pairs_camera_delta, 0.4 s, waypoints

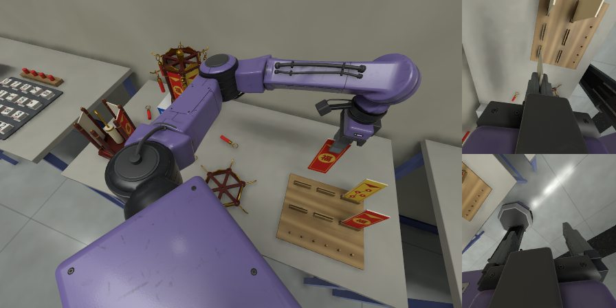R 478 386 178, 0 54 84, 62 66 -42, 94. L 289 -21 526, 0 54 84, -32 80 -51, 7. Base. Head 52 57. Camera 711, -1 -54 -84

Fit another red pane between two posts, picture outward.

R: position x=-5 y=+0 z=-3 rotation rx=+0.1 ry=+0.3 rz=-0.2 | L: position x=-5 y=+0 z=-3 rotation rx=+0.1 ry=+0.4 rz=-0.2 grip=-7 | base forward=-83 left=-4 turn_left=+5.1 | head pan=-0.1 tilt=+0.0
